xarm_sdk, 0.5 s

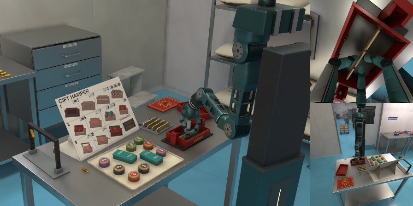R 425 -19 40, 4 -2 -100, -97 -26 -3, 17, tips 0 -17 152, 15 8 152, -15 8 153. Base. Camera -916 1077 936, 77 -50 -40, -53 -84 4
arm.set_servo_cartesian([425.5, -18.9, 40.3, -178.2, -1.4, -75.2])
arm.set_gripper_position(100)
arm.move_thumb(0.0, -17.1, 152.3)
arm.move_index(14.7, 8.5, 152.4)
arm.move_middle(-14.7, 8.5, 152.7)
base.move(0.0, 0.0, 0.0)

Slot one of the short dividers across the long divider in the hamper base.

arm.set_servo_cartesian([425.5, -19.0, 52.4, -178.2, -1.4, -75.2])
arm.set_gripper_position(101)
arm.move_thumb(0.0, -17.0, 152.3)
arm.move_index(15.1, 8.6, 152.5)
arm.move_middle(-14.6, 8.4, 152.7)
